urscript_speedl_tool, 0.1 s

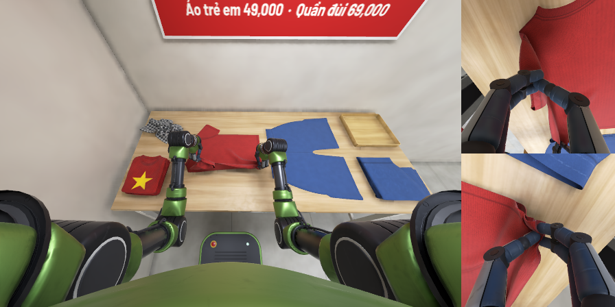R 171 794 427, -1 99 -15, 43 -13 -89, 0, tips 0 -5 141, 12 7 144, -12 6 144. L -181 730 439, 0 100 -6, 37 6 93, 0, tips 0 2 140, 12 0 143, -12 -5 144. Base. Head 0 57. Camera 1660, 0 84 54, 100 0 0

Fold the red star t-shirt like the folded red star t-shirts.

speedl(in_tool([0.029, -0.043, 0.010, -0.22, -0.11, 0.00]), a=5) # right
rq_move(255) # right
set_thumb([0.000, 0.000, 0.000]) # right
set_index([0.000, 0.000, 0.000]) # right
set_middle([0.000, -0.010, -0.009]) # right
speedl(in_tool([0.042, 0.104, 0.032, 0.12, -0.05, 0.00]), a=5) # left
rq_move(255) # left
set_thumb([0.000, 0.000, 0.000]) # left
set_index([0.000, 0.000, 0.000]) # left
set_middle([0.000, 0.000, 0.000]) # left
set_base([0.000, 0.000, 0.00])
set_head([0.00, 0.00])
